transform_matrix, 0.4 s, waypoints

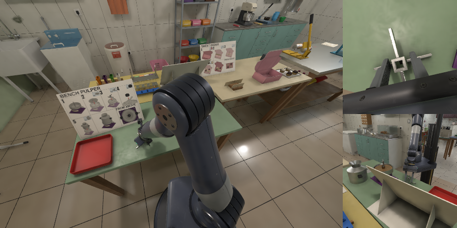R 363 348 30, 27 31 -91, 76 -65 1, 41. Camera 19 158 675, 66 3 -75, 5 -100 0
matrix: 0.593 0.757 0.274 0.363 0.692 -0.653 0.308 0.348 0.412 0.007 -0.911 0.030; gripper: 0.041

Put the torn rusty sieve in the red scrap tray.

matrix: 0.593 0.757 0.274 0.363 0.691 -0.654 0.308 0.348 0.412 0.007 -0.911 0.038; gripper: 0.042
